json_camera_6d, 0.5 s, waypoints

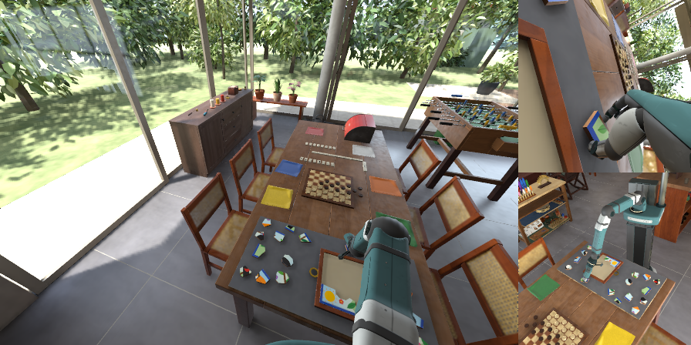R 508 412 1038, 43 71 56, 0 -62 78, 26, tips 15 18 124, 15 74 125, 6 44 66. Base. Camera 1744, 0 -80 -61
{"arm": {"position": [0.508, 0.412, 1.038], "rotation": [-0.903, 0.334, 0.269, 0.002, -0.624, 0.781], "gripper": 0.026, "thumb": [0.015, 0.018, 0.124], "index": [0.015, 0.074, 0.125], "middle": [0.006, 0.044, 0.066]}, "base": [0.000, 0.000, 0.000]}

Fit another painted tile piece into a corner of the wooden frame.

{"arm": {"position": [0.507, 0.413, 1.038], "rotation": [-0.752, 0.600, 0.274, -0.201, -0.603, 0.772], "gripper": 0.028, "thumb": [0.015, 0.016, 0.124], "index": [0.015, 0.076, 0.125], "middle": [0.006, 0.044, 0.066]}, "base": [0.000, 0.000, 0.000]}
